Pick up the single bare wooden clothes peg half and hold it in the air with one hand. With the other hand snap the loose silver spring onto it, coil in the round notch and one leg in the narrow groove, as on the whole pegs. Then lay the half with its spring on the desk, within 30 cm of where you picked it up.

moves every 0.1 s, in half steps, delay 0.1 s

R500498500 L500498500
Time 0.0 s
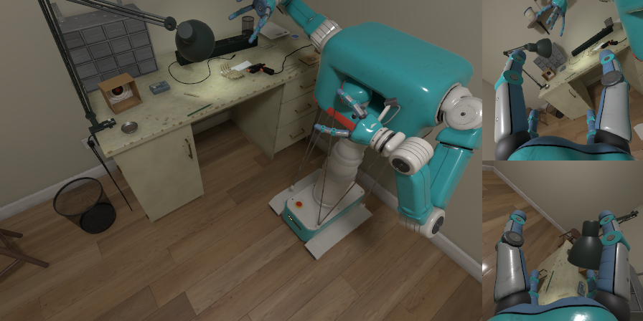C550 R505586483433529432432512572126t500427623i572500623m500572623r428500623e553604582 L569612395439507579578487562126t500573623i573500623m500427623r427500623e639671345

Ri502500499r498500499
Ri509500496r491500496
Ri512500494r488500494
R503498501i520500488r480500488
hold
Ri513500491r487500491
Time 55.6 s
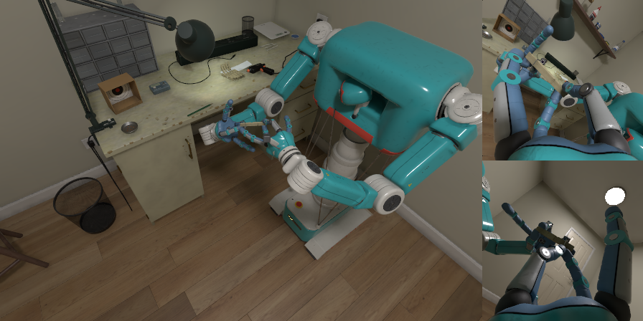C550 R503630399556434450430494429000t500497623i579500620m500506623r419500620e531661469 L520626398457500590505400502004t500508623i575500622m500490622r424500622e608658357

R495506510i504500498r497500498
R493512511i505500497r496500497
R495514510i505500497
R496512508r497500498
R500506504i503500498
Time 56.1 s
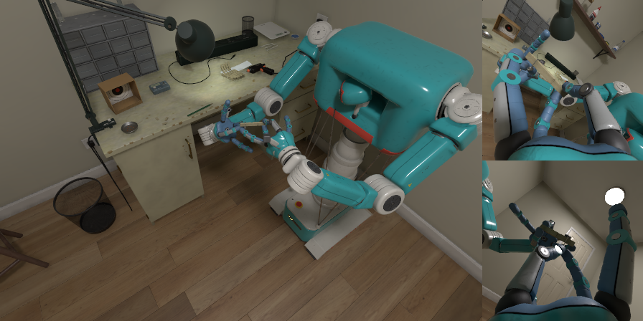C550 R501634401556434450430494429000t500496623i584500617m500506623r416500617e530661470 L520626398457500590505400502004t500508623i575500622m500490622r424500622e608658357

Rm500496498
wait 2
Rt500502498
hold
Rt500494502i499500501m500505502r501500500
Rt500472508i495500503m500526507r505500503
Rt500451506i490500505m500548506r509500505
Rt500443500i488500506m500559500r511500506
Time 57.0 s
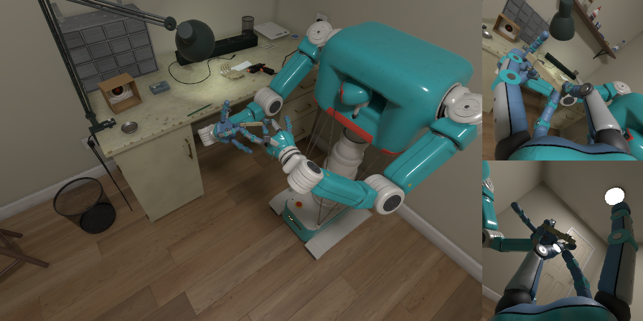C550 R501634401556434450430494429023t500481628i584500618m500517627r417500618e530661470 L520626398457500590505400502004t500508623i575500622m500490622r424500622e608658357

Rm500546496
Rt500477495m500530493
Rt500487495r503500501
Rt500493497m500506497
Rt500500498i495500500m500499498r504500500
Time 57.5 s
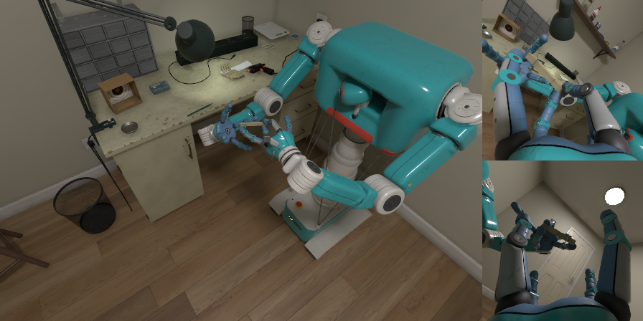C550 R501634401556434450430494429126t500429624i574500623m500572624r427500623e530661470 L520626398457500590505400502004t500508623i575500622m500490622r424500622e608658357

R501496502499498498500t500511499i487500500m500489499r512500500 L501496502
R501496502501498497500t500513500i487500500m500488499r512500500
R499496503502496495500t500511500i488500500m500489500r511500500 L498494505
R499494503503492490500t500507500i488500500m500489500r511500500 L497492510
R498492505501488487500t500506500i488500500m500488500r511500500 L495492510
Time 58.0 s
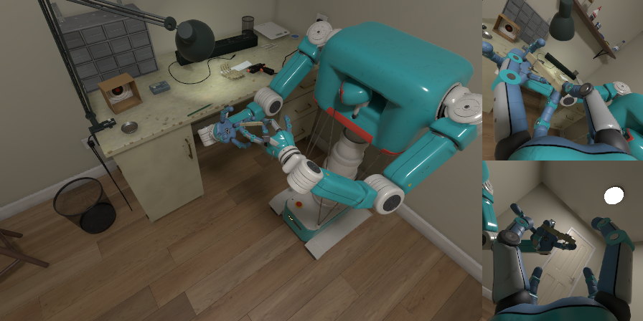C550 R501634402555432451432497427106t500441623i559500623m500560623r441500623e530660470 L520625398457500590505400502004t500508623i575500622m500490622r424500622e607658358

R498492505503484484500i488500500m500489500r511500500 L495490510
R498492505504480482500t500505500i488500500m500489500r511500500 L494488513
R498490507504478477500t500506500i488500500m500488500r511500500 L493488515
R496490508504478477500t500508500i488500500m500488500r511500500 L491488516
R495490508504476477500t500509500i488500500m500488500r512500500 L489486517501498502500
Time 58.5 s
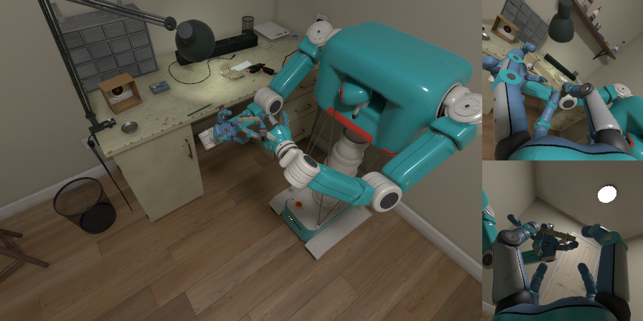C550 R500632403550424458446510416081t500449623i542500623m500543623r456500623e530659468 L518623401457500590505400502004t500508623i575500622m500490622r424500622e605656359

R495486508504472475500t500509500i488500500m500488500r512500500 L487484517
R495486510503468473500t500509500i488500500m500488500r513500500 L490484519
R495486510503466473500t500512500i488500500m500487500r513500500 L490484519
R493484511501466474500t500512500i488500500m500487500r513500500 L488486519
R492482512501466474500t500512500i489500500m500487500r513500500 L488484519
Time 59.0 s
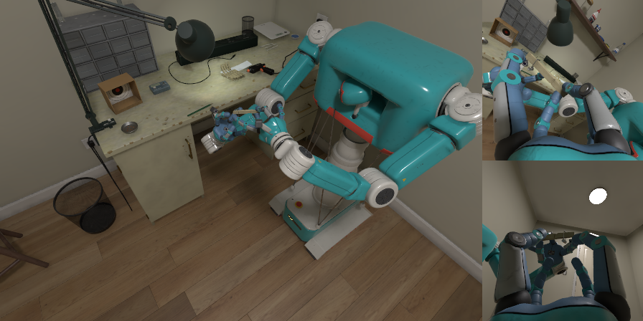C550 R498629406542415468473522406053t500461623i527500623m500528624r472500624e531659466 L514620406456499590505400502004t500508623i575500622m500490622r424500622e602654361

R492484512500464477500t500513500i494500500m500494500r506500500 L488484519
R492484514500462477500t500513500i495500500m500495500r506500500 L488484519501500502500
R492482514499464479500t500508500i498500499m500497499r503500499 L488484519
R493482515497464480500t500503498i492500497m500491497r509500497e518504485 L488484519
R494480513497462480500t500503500i499500500m500499500r501500500e523502481 L488484519500498500500
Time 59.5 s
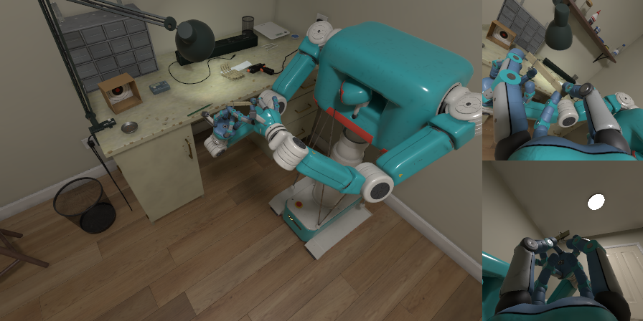C550 R494625410530406482515523404023t500481623i516500623m500517623r484500624e534659463 L510616411456498590506400501004t500508623i575500622m500490622r424500622e598650364

R494482513497460480500t500503499i497500499m500497499r503500499e523502481 L490486519
R492482514496462482500t500506498i495500497m500494497r506500497e520502484 L490486519
R494482513494464485500t500502500i502500500m500502500r498500500 L491486516
R494484513494466485500i503500501m500503501 L490486514
R495484510493468488500r495500502 L492488514501500502500
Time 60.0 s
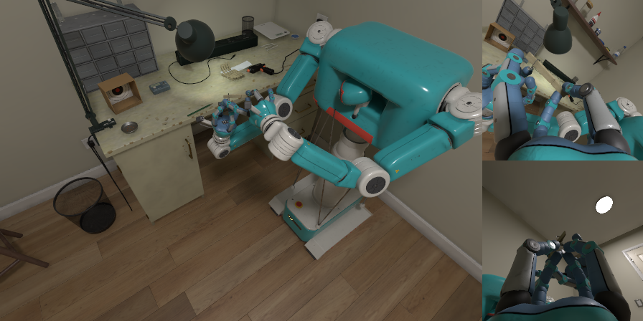C550 R492621413519402494549515414012t500485622i511500621m500511621r489500621e539660459 L507613416456498590506400501004t500508623i575500622m500490622r424500622e595648366

R495484510494470489500e516496486 L494490513
R496486508494474489500i501500501 L495490508
R498488507495478491500 L496492508
R498492507495480493500 L498494507
R500494504496484495500
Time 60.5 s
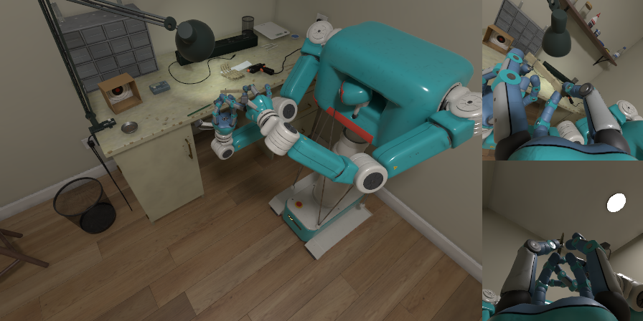C550 R490618416508400504572503431018t500484623i516500623m500515623r485500623e544660456 L505611419456498590507400501004t500508623i575500622m500490622r424500622e593645368

R503494501497490497500 L501496502
R503494501497496499500
R501496502498498501500
R501496502
hold
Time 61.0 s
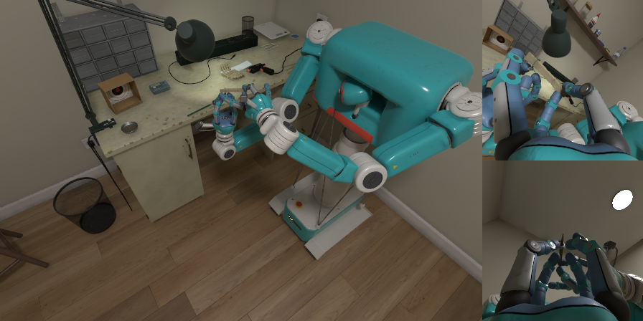C550 R490617416506400507577500436018t500484623i516500623m500515623r485500623e544660456 L505611419456498590507400501004t500508623i575500622m500490622r424500622e593645368

hold
hold
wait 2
R503494503500492500500
R504488505500484500500
R504486505501484502500e502510510
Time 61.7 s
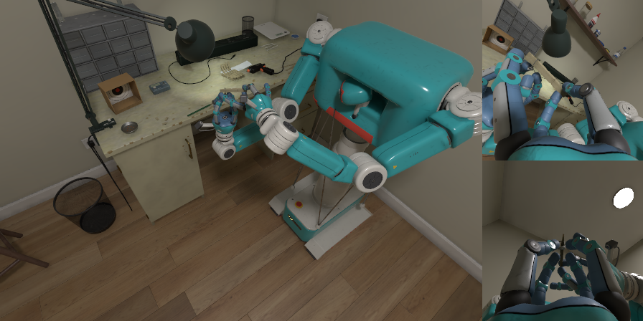C550 R490617416506400507580500440018t500484623i516500623m500515623r485500623e544660456 L505611419456498590507400501004t500508623i575500622m500490622r424500622e593645368

R503488503501486502500e496510512
R501492502
L503496501
R503494501
hold
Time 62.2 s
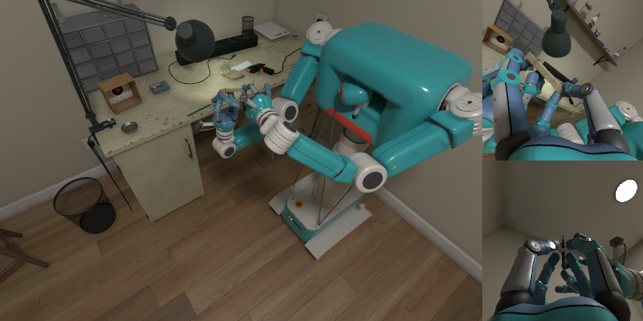C550 R490615417506400507584501446018t500484623i516500623m500515623r485500623e544662457 L505611419456498590507400501004t500508623i575500622m500490622r424500622e593645368

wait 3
Rt500505500i495500500m500496500r505500500
hold
Rt500505500i495500500m500495500
Rt500505500i494500500m500495500r505500500
Rt500505500i494500500m500495500r501500500
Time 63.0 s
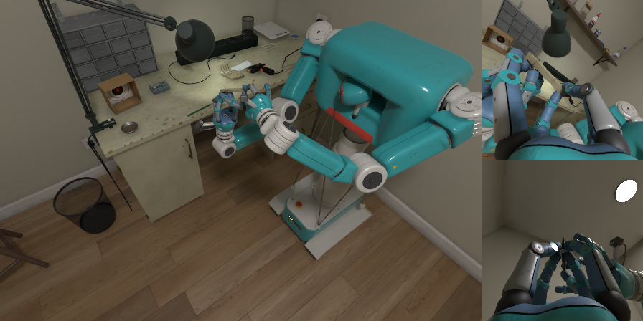C550 R490615417506400507584501446009t500489623i512500624m500512623r488500623e544662457 L505611419456498590507400501004t500508623i575500622m500490622r424500622e593645368

Rt500499500i499500500m500495500
Rt500503498i494500496m500495497r507500496
Rt500506496i489500493m500491494r513500493
Rt500507496m500492494
hold
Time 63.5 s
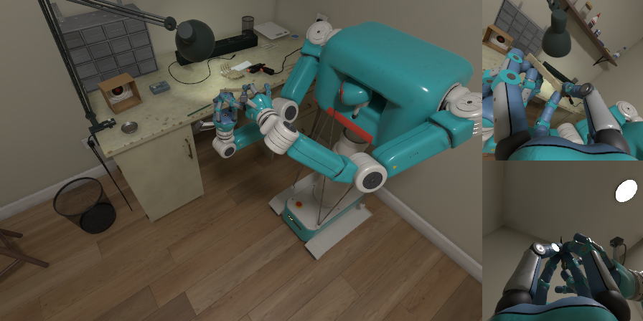C550 R490615417506400507584501446002t500491623i509500623m500507622r489500623e544662457 L505611419456498590507400501004t500508623i575500622m500490622r424500622e593645368

Rm500495497
hold
hold
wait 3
R502496499t500510494i484500490m500490494r518500489
R502494499t500515490i476500483m499482488r525500482
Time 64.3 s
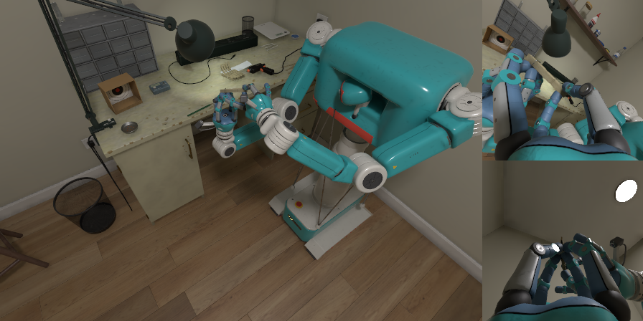C550 R490615416506400507584501446002t500491622i509500623m500506621r490500623e544662457 L505611419456498590507400501004t500508623i575500622m500491622r424500622e593645368

Rt500516489m499481487r526500481
Rt500516490m499483488
Rm499484490r525500482
Rm499484490 Lm500522486
R503496501
hold
